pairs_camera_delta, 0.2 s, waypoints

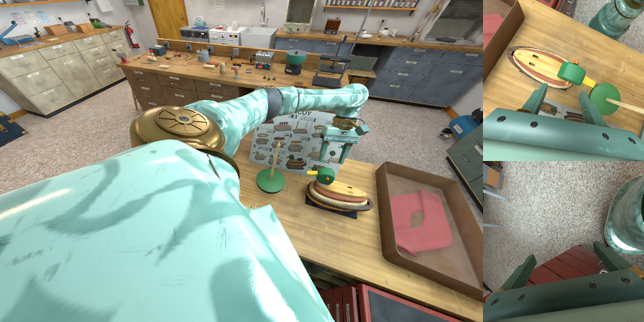R 105 798 293, -25 87 42, -25 -48 84, 110. L 334 -6 598, -6 90 43, -99 -11 9, 61. Base. Head 69 48. Camera 1483, 0 -66 -75

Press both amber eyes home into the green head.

R: position x=+0 y=+0 z=+0 | L: position x=-2 y=+1 z=-7 rotation rx=+4.5 ry=-10.0 rz=-11.2 grip=+9 | base forward=+0 left=+0 turn_left=+0.0
